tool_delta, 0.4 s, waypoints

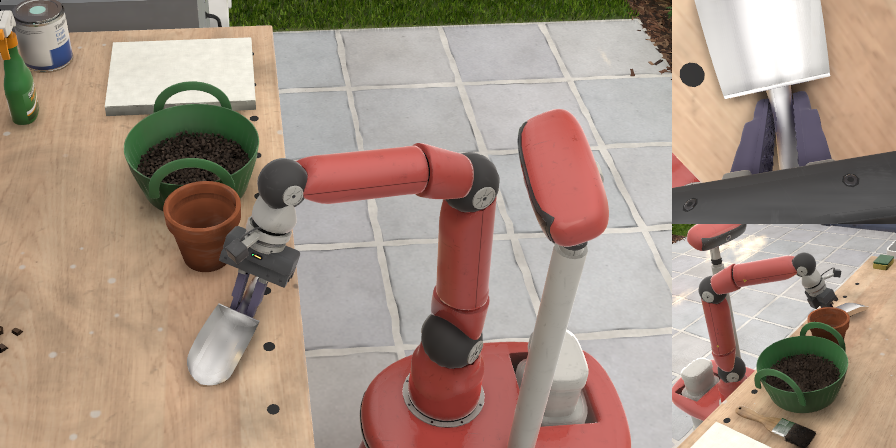R -125 1128 1041, -29 92 -28, -92 -19 34, 16. Camera 2030, 1 67 74, 100 -2 0

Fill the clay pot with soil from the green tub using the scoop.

R515494449486498507484
